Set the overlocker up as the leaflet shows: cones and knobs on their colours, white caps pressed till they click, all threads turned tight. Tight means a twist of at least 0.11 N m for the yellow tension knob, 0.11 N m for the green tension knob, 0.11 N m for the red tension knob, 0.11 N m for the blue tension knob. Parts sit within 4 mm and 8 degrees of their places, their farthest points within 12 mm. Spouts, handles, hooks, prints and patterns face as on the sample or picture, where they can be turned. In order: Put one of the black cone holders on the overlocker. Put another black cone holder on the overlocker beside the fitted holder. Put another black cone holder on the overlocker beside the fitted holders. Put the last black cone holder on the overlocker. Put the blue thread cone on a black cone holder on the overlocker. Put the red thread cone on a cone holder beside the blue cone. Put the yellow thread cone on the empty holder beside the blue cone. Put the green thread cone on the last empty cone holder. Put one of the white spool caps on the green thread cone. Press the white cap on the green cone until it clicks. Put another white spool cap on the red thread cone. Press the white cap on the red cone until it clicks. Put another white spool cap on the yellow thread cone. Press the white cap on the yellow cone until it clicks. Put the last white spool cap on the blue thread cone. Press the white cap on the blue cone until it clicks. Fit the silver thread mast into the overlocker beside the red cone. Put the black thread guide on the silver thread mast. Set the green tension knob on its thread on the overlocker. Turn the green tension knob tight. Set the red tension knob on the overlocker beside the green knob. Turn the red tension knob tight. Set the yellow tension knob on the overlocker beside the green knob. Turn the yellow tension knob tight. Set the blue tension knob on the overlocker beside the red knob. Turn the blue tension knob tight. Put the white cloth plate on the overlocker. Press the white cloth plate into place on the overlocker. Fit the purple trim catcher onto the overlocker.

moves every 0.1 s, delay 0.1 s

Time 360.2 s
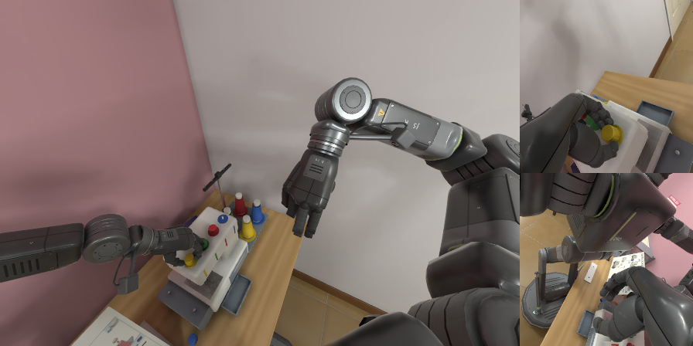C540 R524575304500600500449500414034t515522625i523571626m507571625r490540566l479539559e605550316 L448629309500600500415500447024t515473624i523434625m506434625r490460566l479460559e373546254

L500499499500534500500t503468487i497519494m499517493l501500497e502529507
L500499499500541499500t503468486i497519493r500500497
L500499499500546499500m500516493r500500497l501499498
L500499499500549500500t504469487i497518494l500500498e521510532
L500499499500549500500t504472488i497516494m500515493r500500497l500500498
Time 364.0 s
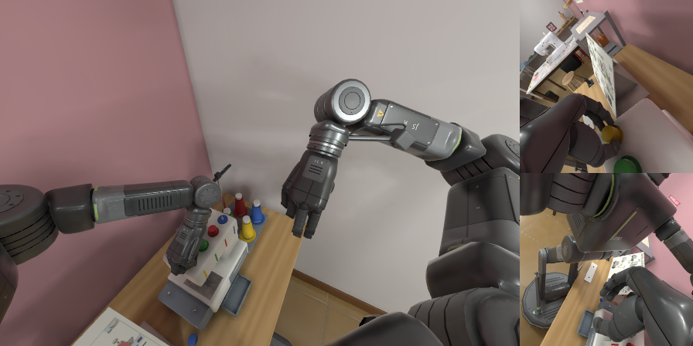C540 R524575304500600500449500414034t515522625i523571626m507571625r490540566l479539559e605550315 L448629309500600500549500587024t518474624i524433626m505435625r490457556l478458551e405556289

Lt498505500i500495500m501493500r500501502l501502503
Lt498503500m501494500r500502506l501503504
Lm501497500r500501504l500501504
L500498499t499500500l500500502
L500491499r500500502l500500502
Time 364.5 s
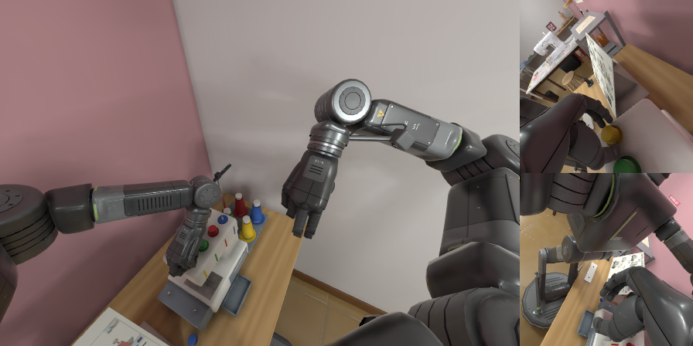C540 R524575304500600500449499414034t515522625i523571626m507571625r490540566l479539559e605550315 L448629309500600500549500587035t516478624i524429626m506428625r490459561l478460555e405556288

L499482498
L496478492r500500502l501500502e495477496
L492477484r500500502l501500502e492471493
L487475473r500500502e481476485
L483474464r500500502e474481479
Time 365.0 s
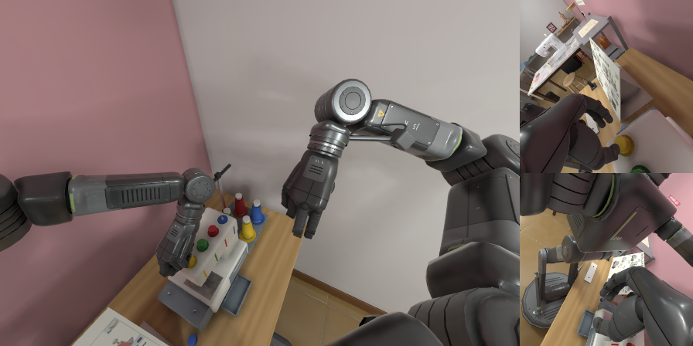C540 R524575304500600499449499414034t515522625i523571626m507571625r490540566l479539559e605550315 L446619305500600500549500587035t516478624i524429626m506428625r490459564l478460558e402548286

L481473461l500500501e473482476
L481473460r500501501e472483473
L481473461r500501501e475484472
L482475463e478485472
L486480470
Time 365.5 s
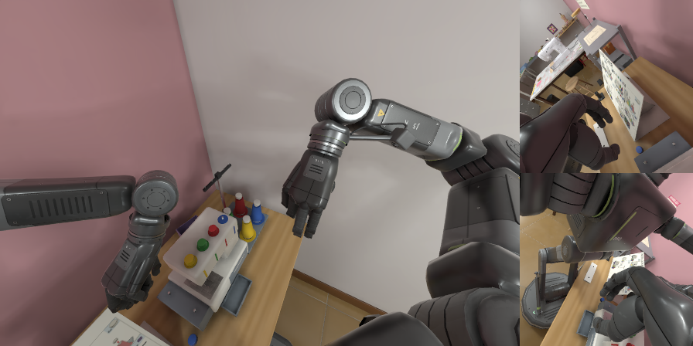C540 R524575304500600500449499414034t515522625i523571626m507571625r490540566l479539559e605550315 L436605284500600501549499587035t516478624i524429626m506428625r490460566l478460559e388537273

L491486479
L495492490
L498497497
hold
hold
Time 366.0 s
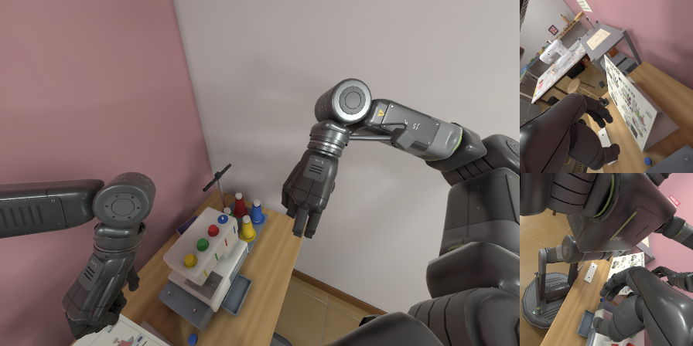C540 R524575304500600500449500414034t515522625i523571626m507571625r490540566l479539559e605550315 L433600277500600500549500587035t516478624i524429626m506428625r490460566l478460559e382534265

hold
hold
B500500503
B498499514
B497498530
L500499498 B495497545
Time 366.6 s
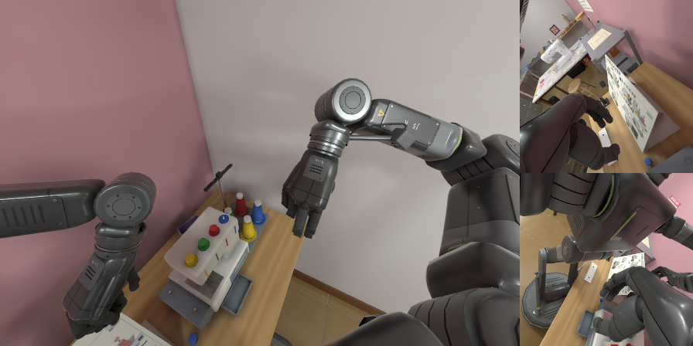C540 R524575304500600500449499414034t515522625i523571626m507571625r490540566l479539559e604550317 L433600277500600500549500587035t516478624i524429626m506428625r490460566l478460559e382534263

B494497556
B493497565
B493496568
B492496567
B493496562
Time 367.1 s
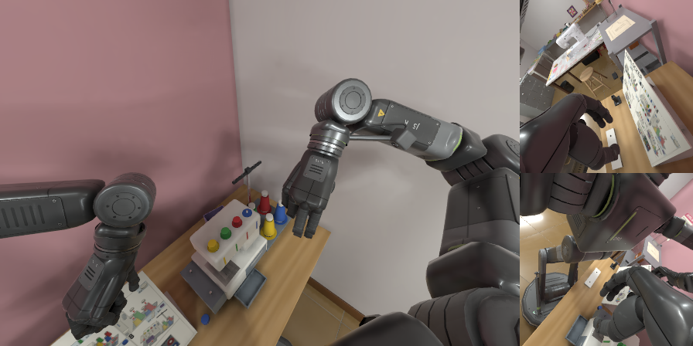C540 R524575304500600500449500414034t515522625i523571626m507571625r490540566l479539559e605550315 L433600277500600500549500587035t516478624i524429626m506428625r490460566l478460559e383534265

B494497552
B496498539
B498499523
hold
hold
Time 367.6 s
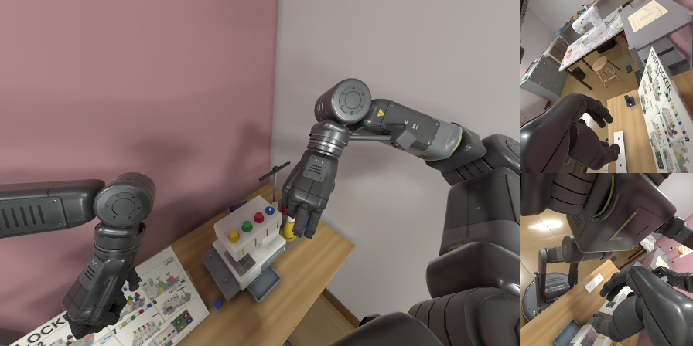C540 R524575304500600500449500414034t515522625i523571626m507571625r490540566l479539559e605550316 L433600277500600500549500587035t516478624i524429626m506428625r490460566l478460559e382534266

hold
hold
hold
R495506498501496500500t500497500i500504500m499504500
R489515497501492500500t500493500i500508500m499508500
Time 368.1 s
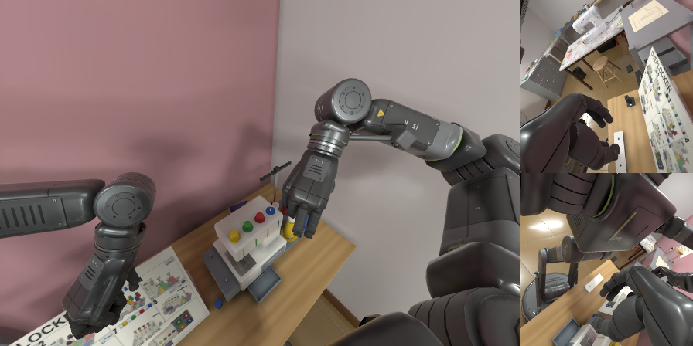C540 R524575304500600500449500414034t515522625i523571626m507571625r490540566l479539559e605550315 L433600277500600500549500587035t516478624i524429626m506428625r490460566l478460559e383534265

R481527497502488499500
R476536496502485499500
R475539496502483500500
R475540495503482500500
R475540495503482500500
